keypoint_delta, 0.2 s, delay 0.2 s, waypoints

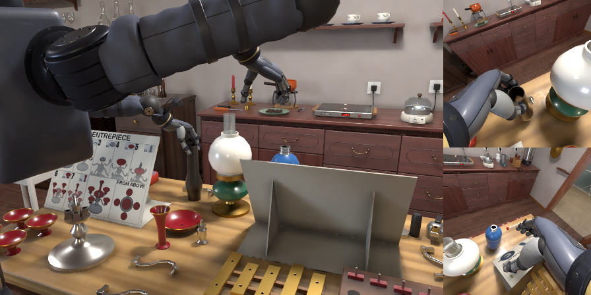R 106 153 962, -8 93 37, 97 0 23, 85, tips 15 -3 125, 21 96 126, 4 97 125, -12 97 122, -28 97 106. L -114 379 1228, 36 91 -19, -48 0 -88, 34, tips 15 -23 124, 21 -71 125, 4 -73 125, -12 -67 122, -27 -69 110. Base. Camera 571, -1 29 96, 100 2 0

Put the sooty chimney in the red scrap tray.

R501500500504500501495500499t500500500i500500500m500500500r500500500l500500501 L500460500507500513493500487t501490498i500506499m500503500r500500500l500500500 B500500500
